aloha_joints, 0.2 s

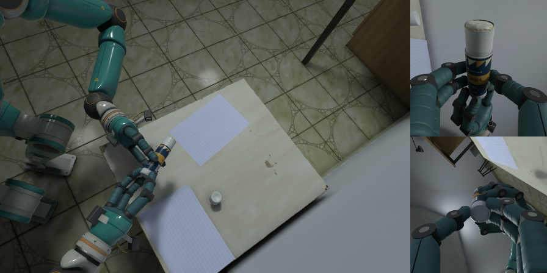R joints 73 74 -47 126 130 -6 156, 518 -14 136, 30 95 -11, -63 11 -76, 20, tips 0 -18 145, 12 18 147, -12 20 147. L joints 58 54 -54 131 -68 -46 -83, 524 28 132, 81 -53 25, -22 12 97, 22, tips 0 20 145, 12 -19 146, -12 -20 146. Torso joints 122. Camera 596 -146 697, 4 42 -91, 97 21 14
[1.016, 0.935, -0.941, 2.292, -1.188, -0.801, -1.448, 0.18, 0.000, 0.020, 0.145, 0.012, -0.019, 0.146, -0.012, -0.020, 0.146, 1.278, 1.300, -0.813, 2.200, 2.269, -0.103, 2.715, 0.16, 0.000, -0.018, 0.145, 0.012, 0.018, 0.147, -0.012, 0.020, 0.147, 0.122]

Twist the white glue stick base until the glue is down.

[1.015, 0.936, -0.941, 2.293, -1.188, -0.801, -1.449, 0.06, 0.000, -0.007, 0.132, 0.012, 0.003, 0.136, -0.012, 0.004, 0.136, 1.216, 1.260, -0.733, 2.197, 2.049, -0.144, 2.434, 0.04, 0.000, -0.003, 0.140, 0.012, 0.007, 0.143, -0.012, 0.006, 0.143, 0.122]
